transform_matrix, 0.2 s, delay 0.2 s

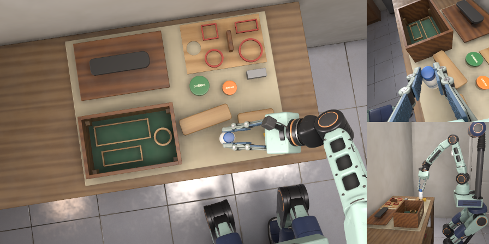R 415 91 174, 13 71 -70, 98 -19 0, 26. Base. Camera 389 236 1406, 7 -3 -100, -22 -98 1
matrix: 0.131 0.983 0.132 0.415 0.684 -0.186 0.705 0.091 0.718 -0.002 -0.696 0.174; gripper: 0.026
base: 0.000 0.000 0.000

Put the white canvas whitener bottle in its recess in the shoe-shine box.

matrix: 0.061 0.997 0.057 0.440 0.688 -0.083 0.721 0.179 0.723 -0.005 -0.690 0.210; gripper: 0.000
